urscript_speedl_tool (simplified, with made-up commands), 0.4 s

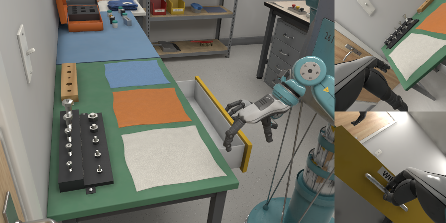R 277 709 1093, -84 50 -22, -48 -87 -13, 5, tips 16 38 124, 23 57 126, 3 58 125. L 226 488 646, 0 100 0, 97 0 25, 96, tips 15 12 123, 21 -106 124, 4 -106 125. Base. Camera 1430, 2 53 85, 100 -4 0

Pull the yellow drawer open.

right: speedl(in_tool([-0.001, -0.013, -0.022, 0.00, 0.00, 0.00]), a=5)
right: rq_move(255)
right: set_thumb([0.000, 0.000, 0.000])
right: set_index([0.000, 0.000, 0.000])
right: set_middle([0.000, 0.000, 0.000])
left: speedl(in_tool([0.000, 0.000, 0.000, 0.00, 0.00, 0.00]), a=5)
left: rq_move(0)
left: set_thumb([0.000, 0.000, 0.000])
left: set_index([0.000, 0.000, 0.000])
left: set_middle([0.000, 0.000, 0.000])
set_base([0.000, 0.000, 0.000])
